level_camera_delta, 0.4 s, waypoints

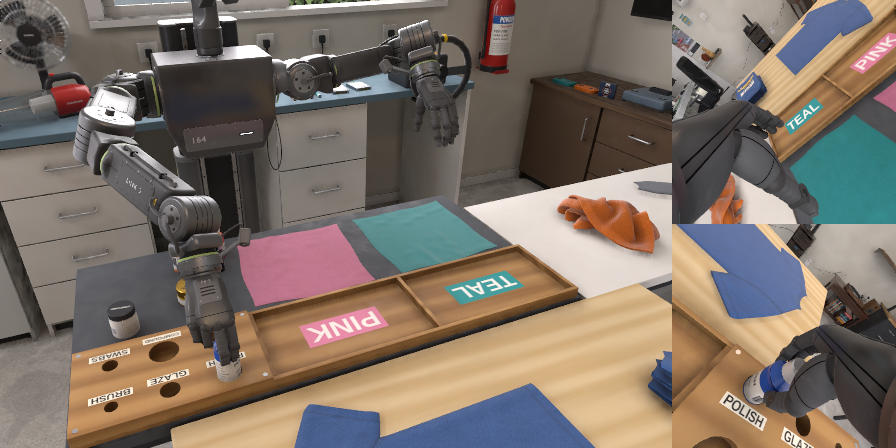R -172 538 578, 0 100 0, 38 0 -93, 29, tips 13 18 104, 20 60 105, 5 60 105, -9 35 47, -18 35 43. L 195 372 1046, 0 100 0, -37 0 93, 81, tips 13 10 103, 18 -89 104, 3 -90 105, -11 -90 102, -24 -88 86. Base. Camera 618, 0 49 87, 100 1 0

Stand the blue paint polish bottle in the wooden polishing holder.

R499508500500500500486t501517496i499492498m500491497r500500500l501499501 L499499501500500500500 B500500500
